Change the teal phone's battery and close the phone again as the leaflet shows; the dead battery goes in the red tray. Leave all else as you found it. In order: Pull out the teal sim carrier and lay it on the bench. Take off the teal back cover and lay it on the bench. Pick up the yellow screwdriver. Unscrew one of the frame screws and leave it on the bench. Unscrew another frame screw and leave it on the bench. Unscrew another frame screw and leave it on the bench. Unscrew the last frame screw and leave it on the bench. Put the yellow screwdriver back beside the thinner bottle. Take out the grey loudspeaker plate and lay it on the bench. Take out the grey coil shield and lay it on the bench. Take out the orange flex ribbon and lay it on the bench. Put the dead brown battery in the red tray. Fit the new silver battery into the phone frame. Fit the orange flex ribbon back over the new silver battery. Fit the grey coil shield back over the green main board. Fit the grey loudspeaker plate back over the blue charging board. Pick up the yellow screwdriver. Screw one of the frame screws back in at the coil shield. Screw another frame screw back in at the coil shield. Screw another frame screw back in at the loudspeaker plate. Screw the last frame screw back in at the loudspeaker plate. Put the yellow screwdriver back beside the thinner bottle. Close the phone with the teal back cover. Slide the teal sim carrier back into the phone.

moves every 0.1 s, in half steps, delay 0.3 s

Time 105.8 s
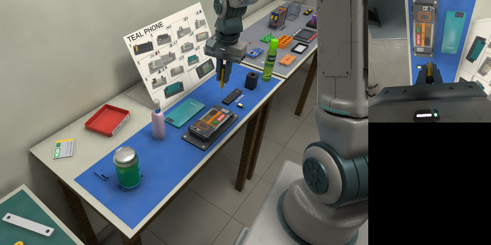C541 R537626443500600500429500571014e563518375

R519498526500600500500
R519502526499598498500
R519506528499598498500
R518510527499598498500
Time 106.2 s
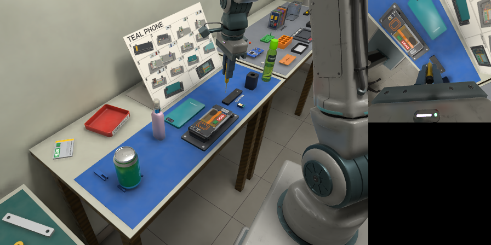C541 R540626447500600500483500599014e560519376

R518512527500600500500
R519518526500598500500
R521522527502596499500
R519526526502592499500
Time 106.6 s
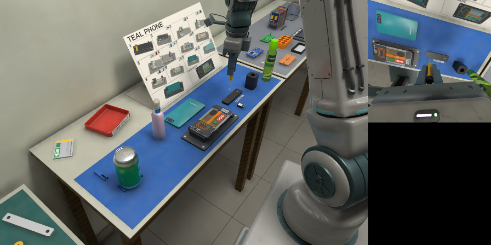C541 R544627453500600499551500586014e556522380

R517526523500588500500
R514524520500574500500
R511518516500558500500
R506512510500540500500
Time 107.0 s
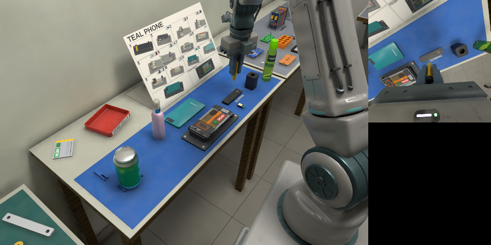C541 R548632458500600500593500536014e552526384

R505508506500524500500
R503504503500512500500
hold
hold
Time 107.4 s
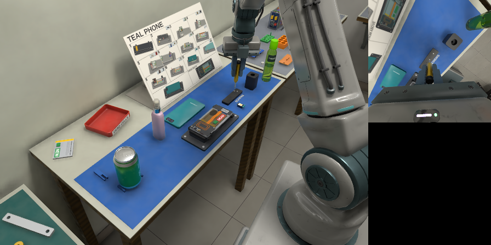C541 R550635461500600500600500499014e549529387

hold
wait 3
R502504499
R500508497
R500510497
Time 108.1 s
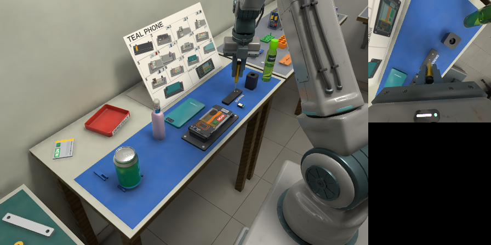C541 R551636462500600500600500495014e549529387

R499510498
hold
R500504500
R500502500
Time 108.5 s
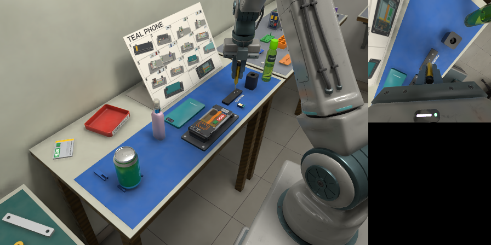C541 R551638461500600500600500496014e549530388

hold
R500502500
hold
hold
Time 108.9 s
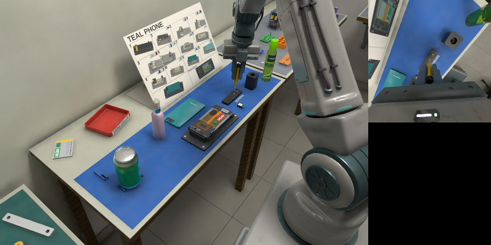C541 R550638461500600500600500496014e549530388

R500502500
hold
R500504500
hold
